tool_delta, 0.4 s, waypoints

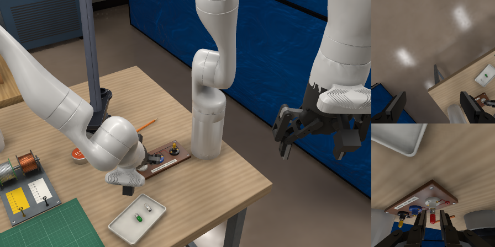R -113 691 679, 6 78 63, -99 0 11, 23. L 225 418 437, 0 100 0, -100 0 -1, 85. Camera 748, 1 64 77, 100 -2 0

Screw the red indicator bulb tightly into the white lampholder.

R492497501483537470500
